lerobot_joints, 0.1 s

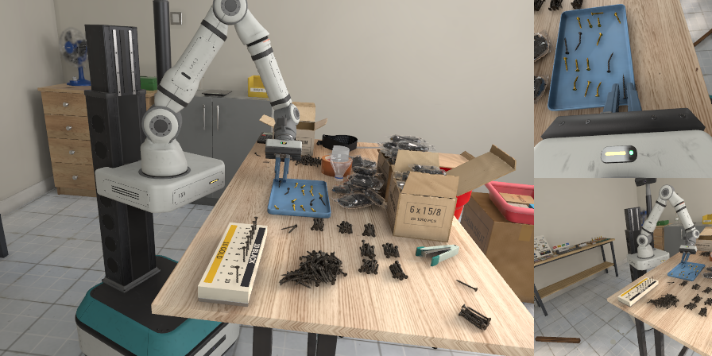R joints -40 26 130 -57 55 -29, 432 110 25, 30 -64 -71, -90 -43 0, 12. Torso joints 339. Base. Camera 969 -876 412, -48 81 -33, 85 52 4
{"j1.pos": -39.7, "j2.pos": 25.6, "j3.pos": 129.8, "j4.pos": -56.6, "j5.pos": 55.2, "j6.pos": -29.4, "grip.pos": 11, "t1.pos": 339.3, "forward.pos": 0.0, "left.pos": 0.0, "turn_left.pos": 0.0}

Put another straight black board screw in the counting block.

{"j1.pos": -39.4, "j2.pos": 26.2, "j3.pos": 129.9, "j4.pos": -57.3, "j5.pos": 54.7, "j6.pos": -28.7, "grip.pos": 11, "t1.pos": 339.4, "forward.pos": -0.2, "left.pos": 0.0, "turn_left.pos": 0.0}
